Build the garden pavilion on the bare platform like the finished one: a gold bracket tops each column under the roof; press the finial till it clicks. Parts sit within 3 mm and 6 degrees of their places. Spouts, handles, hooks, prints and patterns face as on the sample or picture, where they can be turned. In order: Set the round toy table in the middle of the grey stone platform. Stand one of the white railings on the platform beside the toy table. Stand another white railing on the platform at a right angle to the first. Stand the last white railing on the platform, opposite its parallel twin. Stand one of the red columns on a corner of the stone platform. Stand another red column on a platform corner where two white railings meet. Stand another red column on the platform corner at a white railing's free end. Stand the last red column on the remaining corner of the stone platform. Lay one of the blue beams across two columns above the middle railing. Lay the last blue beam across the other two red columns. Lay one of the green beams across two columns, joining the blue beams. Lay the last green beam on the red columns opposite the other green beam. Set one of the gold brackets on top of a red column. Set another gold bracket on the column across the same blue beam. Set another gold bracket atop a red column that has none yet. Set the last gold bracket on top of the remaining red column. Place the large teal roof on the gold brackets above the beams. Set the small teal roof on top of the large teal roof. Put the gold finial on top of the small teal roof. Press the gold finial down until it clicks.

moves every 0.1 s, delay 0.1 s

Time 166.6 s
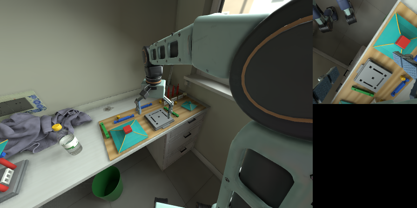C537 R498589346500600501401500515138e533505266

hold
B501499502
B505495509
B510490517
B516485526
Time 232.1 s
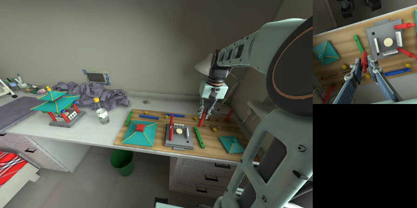C537 R562592349501600501401501514018e542504265

R471515479
R480526486
R489532492
R496530497
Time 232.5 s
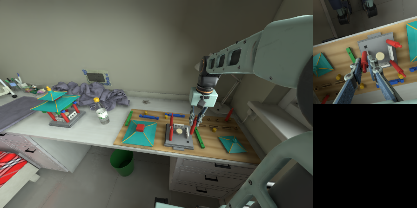C537 R549597340501600500401500514018e540503256

R499523499
R500512500
hold
hold
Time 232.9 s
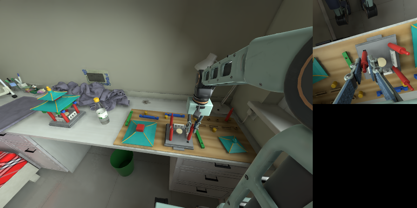C537 R548608339500600500401500514018e540503259

hold
R500506501
R501513501499500500500
R501514500
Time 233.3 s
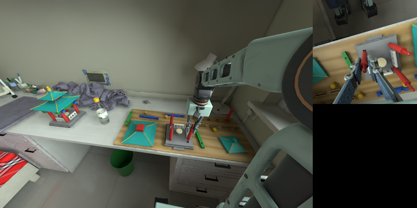C537 R548610339500600499401500514018e540503260

R501511500
R500509500
R500510500
R500511500
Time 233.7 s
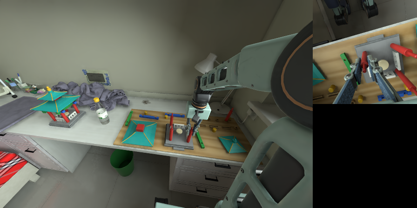C537 R548614339500600499401500514018e540504262

R500511500
R500508500
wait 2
R500503500
R500500500500500500517
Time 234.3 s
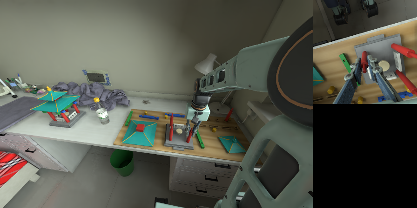C537 R548616339500600499401500514018e541504264

hold
hold
hold
R500497500
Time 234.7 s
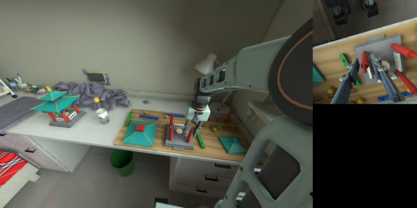C537 R548616339500600499401500514035e541504263

R500486500
R500473500
R500461500
R501452501
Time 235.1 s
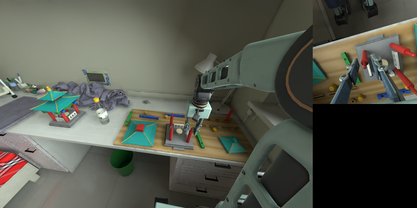C537 R548610339500600500401500514035e540503260

R507455504500501500500
R515462508500503500500
R526476515501505499500
R535489520502506498500
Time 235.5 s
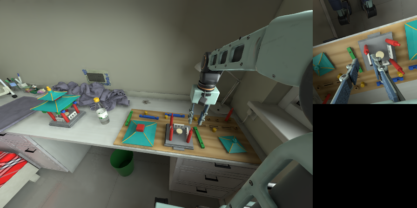C537 R552589341500600501401500517035e540503257

R543499524502508498500
R547503526503508498500
R548505527503508498500
R548505527503509498500
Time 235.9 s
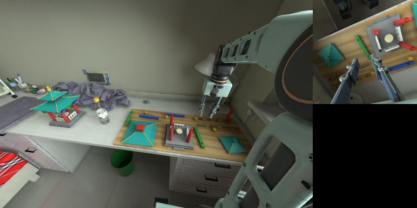C537 R571589352503600504404502528035e545505269

R549505527504509498500
R548504527504508498500
R548504527504508497500
R548505527504509497500
